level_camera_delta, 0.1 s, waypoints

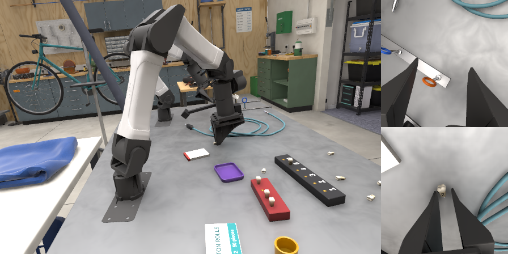R 64 313 747, 11 99 4, -10 -3 99, 20. L 104 231 1084, 52 82 -24, -83 41 -39, 70. Camera 326, -3 32 95, 100 9 0

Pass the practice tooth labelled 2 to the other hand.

R496494493500500500504 L496504478504513501458
